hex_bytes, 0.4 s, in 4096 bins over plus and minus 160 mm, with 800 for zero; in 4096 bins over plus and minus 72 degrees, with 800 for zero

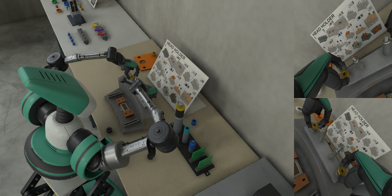R -6 1003 903, 0 100 0, 58 0 82, 24, tips 14 29 124, 23 67 125, 6 70 125, -10 41 57, -22 41 52. L -96 1002 1091, 0 100 0, -87 0 -49, 24, tips 16 -26 124, 24 -65 125, 6 -66 125, -10 -41 58, -21 -40 52. Base. Camera 1168, 0 74 67, 100 1 0

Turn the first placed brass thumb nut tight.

80380A8097F7810D42E748148437E58017D47FE8047CB7F380280E7F07FB80B7F37F17FF8027FC7FCD3AE7C7F382480280080080080C7FC8058047F47F27FB7F37FD800800800
